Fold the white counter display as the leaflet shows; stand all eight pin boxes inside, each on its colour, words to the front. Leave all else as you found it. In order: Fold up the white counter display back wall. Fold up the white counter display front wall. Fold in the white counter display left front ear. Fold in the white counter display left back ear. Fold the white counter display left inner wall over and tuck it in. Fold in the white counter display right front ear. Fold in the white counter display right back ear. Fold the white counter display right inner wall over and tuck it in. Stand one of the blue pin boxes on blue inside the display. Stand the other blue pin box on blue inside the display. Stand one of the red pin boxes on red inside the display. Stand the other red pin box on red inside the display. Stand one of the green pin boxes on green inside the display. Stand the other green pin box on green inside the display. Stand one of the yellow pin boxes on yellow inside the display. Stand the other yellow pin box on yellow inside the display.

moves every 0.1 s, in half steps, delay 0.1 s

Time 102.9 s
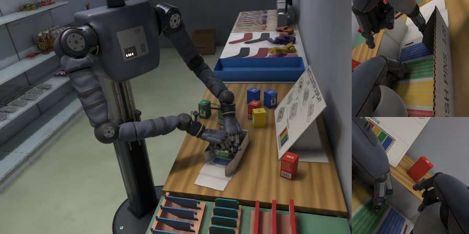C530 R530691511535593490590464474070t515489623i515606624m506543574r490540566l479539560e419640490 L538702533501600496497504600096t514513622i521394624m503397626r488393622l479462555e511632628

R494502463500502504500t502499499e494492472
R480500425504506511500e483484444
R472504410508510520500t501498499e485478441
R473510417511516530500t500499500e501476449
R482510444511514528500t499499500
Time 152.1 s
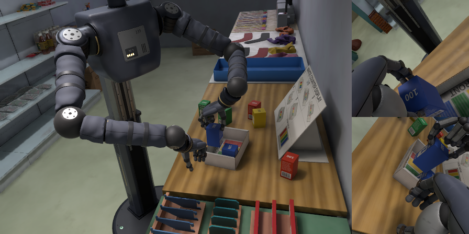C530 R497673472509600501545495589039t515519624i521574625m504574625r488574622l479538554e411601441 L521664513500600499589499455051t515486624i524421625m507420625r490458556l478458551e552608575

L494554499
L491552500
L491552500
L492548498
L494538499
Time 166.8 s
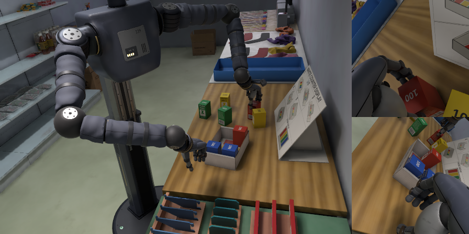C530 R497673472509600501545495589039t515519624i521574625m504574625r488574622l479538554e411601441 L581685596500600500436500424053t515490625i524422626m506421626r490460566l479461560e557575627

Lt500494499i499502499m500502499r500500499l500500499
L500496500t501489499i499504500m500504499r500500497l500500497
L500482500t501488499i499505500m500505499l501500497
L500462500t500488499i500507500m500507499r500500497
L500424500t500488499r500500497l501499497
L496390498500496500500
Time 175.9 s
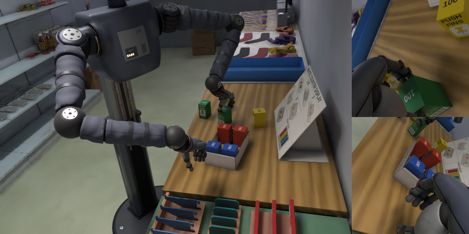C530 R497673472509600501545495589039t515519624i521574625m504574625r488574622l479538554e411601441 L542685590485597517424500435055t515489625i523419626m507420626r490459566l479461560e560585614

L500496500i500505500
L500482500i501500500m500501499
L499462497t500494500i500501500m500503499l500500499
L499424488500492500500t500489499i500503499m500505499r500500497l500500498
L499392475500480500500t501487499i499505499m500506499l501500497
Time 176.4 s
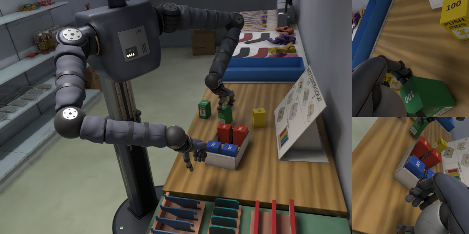C530 R497673472508600501545495589039t515519624i521574625m504574625r488574622l479538554e411601441 L542681589485597517424500435054t515489625i524420626m507420625r490459566l479461559e559583616

L499394453500462500500r500500497l501499497
L499418432502446501500t501488499i499507500m499508499r500500497e518476464
L500454417502434501500r500500497l501499498
L500482408502428501500t500488499r500500497l500500498
L498498407500426500500
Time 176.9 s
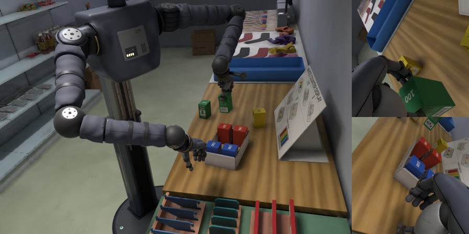C530 R497673472509600501545495589039t515519624i521574625m504574625r488574622l479538554e411601441 L541658572480598509462500407051t516488625i523422626m506422625r490459561l479460555e563576609

L497500409500426500500r500499497l500500498
L496500411499426502500
L494500410497426501500
L496500411498428499500i500505499r499499498l500499499
L496500411500428500500e500508464
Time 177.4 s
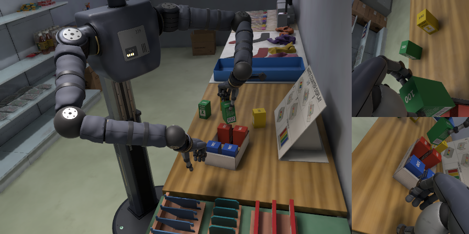C530 R497673472509600501545495589039t515519624i521574625m504574625r488574622l479538554e411601441 L540658546479598493532500405051t515488625i523422626m506422626r490458557l479460553e564581594

L496498411500426500500e498512468
L496498411498428499500r500499499l500499499e496518478
L495500421498436499500
L497500436498446499500
L499500457498464499500
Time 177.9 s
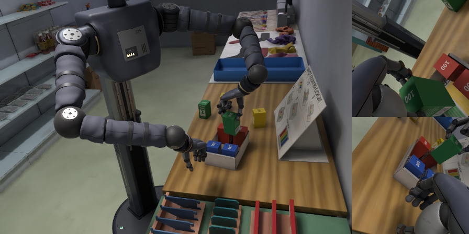C530 R497673472509600501545495589039t515519624i521574625m504574625r488574622l479538554e411601441 L539658522487598482583501444051t515488625i523422625m506422626r490457556l478458551e563585587

L497500479498482499500
L499500493
hold
hold
hold
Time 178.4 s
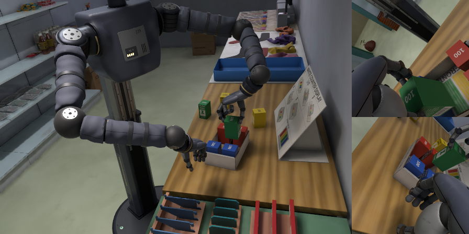C530 R497673472509600501545495589039t515519624i521574625m504574625r488574622l479538554e411601441 L539658518490598480589500455051t515488625i523422625m506422626r490457556l478458551e563586586

L499500502494500504500
L498500504490502506500
L498500504489502508500
L501498503489502508500t499488498m501506498
hold
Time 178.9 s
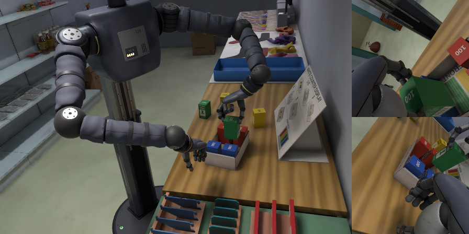C530 R497673472509600501545495589039t515519624i521574625m504574625r488574622l479538554e411601441 L539658518485595473589501454051t515488625i523422625m506422625r490457556l478458551e563586590

L500500500497500501500
L498500499
hold
hold
L498506499502498501500
L498516499504494502500
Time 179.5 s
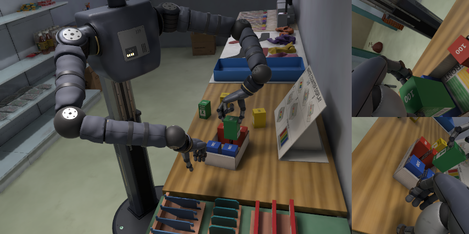C530 R497673472509600501545495589039t515519624i521574625m504574625r488574622l479538554e411601441 L539658518484595472589501454051t514488624i524422625m507422625r490457556l478458551e563587590

L498526499
L500532500t501488499
L500542500
L501550498
L502554496
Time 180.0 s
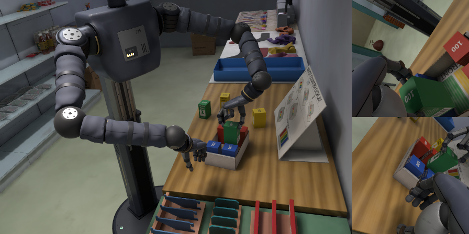C530 R497673472509600501545495589039t515519624i521574625m504574625r488574622l479538554e411601441 L539667518484595473590503457051t515488624i524422625m507422625r490457556l478458551e561592587

L503554495
L504552493
L504548493
L502538496
L501526498t502487499
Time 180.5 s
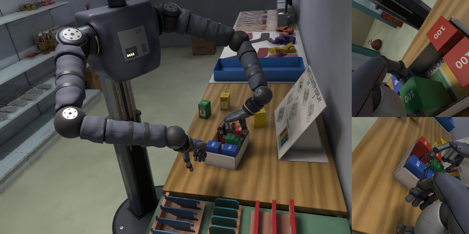C530 R497673472509600501545495589039t515519624i521574625m504574625r488574622l479538554e411601441 L540682516484595473590503456051t515488624i524422625m507422625r490457556l478458551e558599582

L500514500
hold
hold
hold
L500500500t500491499i499504499m499505499
L500502500t500497500i500501500m500502500
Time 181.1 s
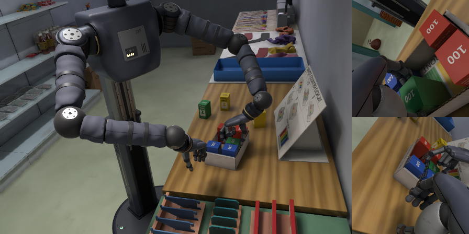C530 R497673472509600501545495589039t515519624i521574625m504574625r488574622l479538554e411601441 L540684516484595473590502456051t516488624i524422625m507422625r490457556l478458551e557600581

Lt500501500i500499500m500499500
L500502500t500502500i500498500m501498500
L500500500t500503500i500497500m500497500
L500496500t500504500i500496500m500496500
L500480500t500503500i500496500
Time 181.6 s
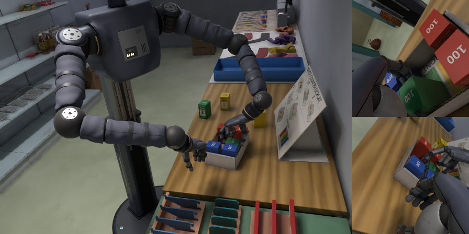C530 R497673472509600501545495589039t515519624i521574625m504574625r488574622l479538554e411601441 L540684516484595473590502456059t516491624i524418625m507418625r490457556l478458551e557600581

L499462502t500501500r500501502l500500503
L498448508500496500500t500499500r500502506l500501503
L495446522503490499500m499499500r500501505l501502506
L487466552505478498500r500503504l501501503
L478490583508466497500r500502504
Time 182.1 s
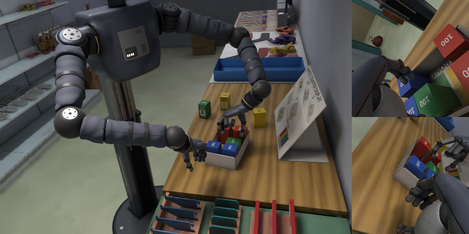C530 R497673472509600501545495589039t515519624i521574625m504574625r488574622l479538554e411601441 L538673521488596473594502465061t515492624i524415625m506415625r490459562l478460556e561593592

L472500609510454498500l500500502
L469498623510446498500
L466498629512444499500r500499501
L466498629512444499500r500499501l500500501
L467500627513444502500r500499501
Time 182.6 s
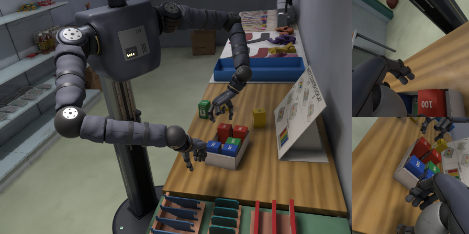C530 R497673472509600501545495589039t515519624i521574625m504574625r488574622l479538554e411601441 L531673555502598481599501514061t515492624i524415625m506415625r490460565l478460558e555580628

L467500627512444504500
L469500628511444505500r500500501l501501501
L470500626511444505500
L470500626511446505500e447426556
L471500624510446507500e444438548
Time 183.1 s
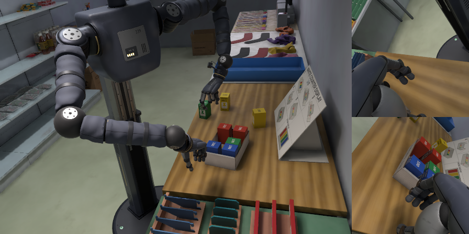C530 R497673472509600501545495589039t515519624i521574625m504574625r488574622l479538554e411601441 L522673591504600494578501563061t515492624i524415625m506415625r490460566l479461560e541559649

L475504611510450507500e444456544
L481510596508460506500e446476540
L487516561504474506500
L491522531501486503500
L496516512
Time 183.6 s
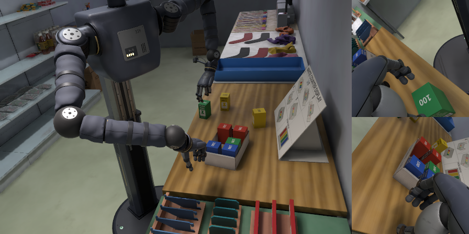C530 R496673472509600501545495589039t515519624i521574625m504574625r488574622l479538554e411601441 L517676612500600499553500585061t515492624i524415625m506415625r490460566l479461560e529554658

L499504502502500501500
hold
hold
hold
hold
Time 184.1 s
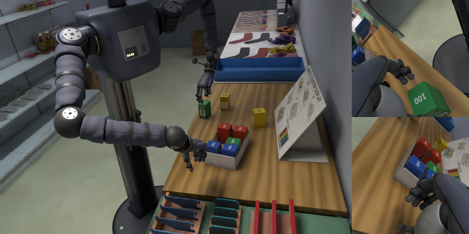C530 R497673472509600501545495589039t515519624i521574625m504574625r488574622l479538554e411601441 L517677612500600500553500585061t515492624i524415625m506415625r490460566l479461560e530555658

L500510500t500503500i500497500m500496500
L500520500
L501526498e520524488
L501528498i500499500e523524485
L502524501e521518486
